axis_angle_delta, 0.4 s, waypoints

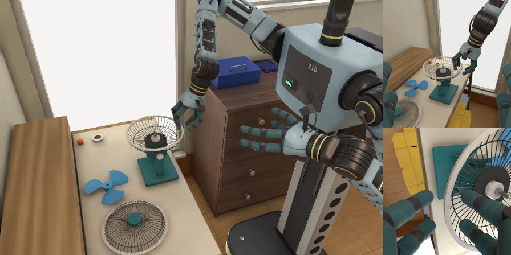R 439 -184 221, 35 -2 -94, 93 -8 35, 27, tips 19 -22 131, 19 22 131, -19 21 131, -19 -21 131. L 361 158 425, 39 -91 -15, -92 -39 -4, 112, tips 19 66 131, 19 -66 131, -19 -66 131, -19 66 131. Base. Camera 763 682 883, -31 -75 -59, -93 37 2

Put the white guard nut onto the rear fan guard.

right position: -1.9 0.2 5.4; rotation: -0.46 0.88 -0.13 0.1; gripper: 5.0; thumb: 0.0 -1.1 0.0; index: 0.0 1.1 0.0; middle: 0.0 1.1 0.0; ring: 0.0 -1.1 0.0
left position: 0.0 0.0 0.0; rotation: 0.50 -0.79 0.35 0.1
base: 0.0 0.0 0.0
